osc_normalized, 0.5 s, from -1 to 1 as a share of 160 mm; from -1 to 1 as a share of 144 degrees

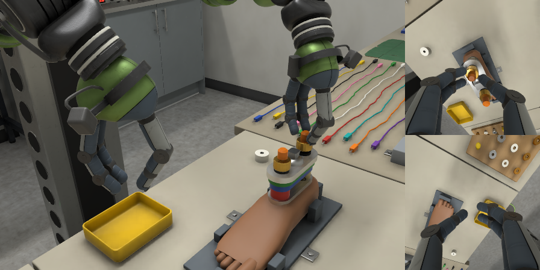R 530 -270 199, 0 0 -100, -85 -52 0, 17, tips 0 -17 145, 12 16 147, -12 16 147. L 615 36 168, -3 2 -100, 84 -54 -3, 21, tips 0 20 146, 12 -19 147, -12 -18 147. Base. Camera 865 -500 464, -60 65 -47, 75 66 -4

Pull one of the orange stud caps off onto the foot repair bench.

[0.000, 0.000, 0.000, 0.000, 0.000, 0.000, 0.73, 0.000, 0.000, 0.000, 0.000, 0.000, 0.000, 0.000, 0.000, 0.000, -0.005, 0.001, -0.017, 0.000, 0.000, 0.000, 0.83, 0.000, -0.041, 0.000, 0.000, 0.033, 0.000, 0.000, 0.029, 0.000, 0.000, 0.000, 0.000]
